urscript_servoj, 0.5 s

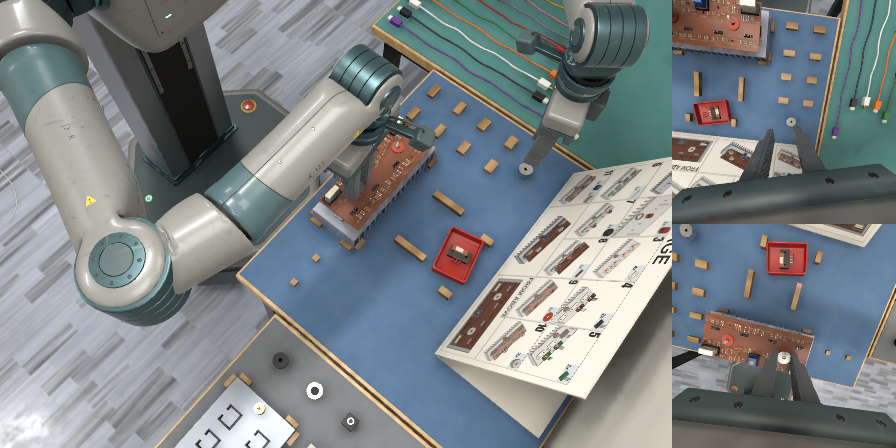R joints 89 25 -84 113 92 -95 -98, 521 -61 97, 0 0 -100, 10 -99 0, 22. L joints 90 27 -82 78 89 -98 66, 707 168 118, 0 0 -100, -26 96 0, 35. Torso joints 613. Base. Camera 767 -409 920, -25 31 -92, 76 65 0
servoj([1.5604, 0.4431, -1.4688, 1.9767, 1.5971, -1.6660, -1.7105]) # right
rq_move(211) # right
servoj([1.5780, 0.4714, -1.4327, 1.3594, 1.5449, -1.7129, 1.1537]) # left
rq_move(184) # left
set_torso([0.613])
set_base([0.000, 0.000, 0.0000])

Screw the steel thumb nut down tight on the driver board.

servoj([1.5648, 0.4437, -1.4833, 1.9774, 1.5956, -1.6559, -0.5031]) # right
rq_move(255) # right
servoj([1.5748, 0.4717, -1.4338, 1.3598, 1.5430, -1.7101, 1.1535]) # left
set_torso([0.615])
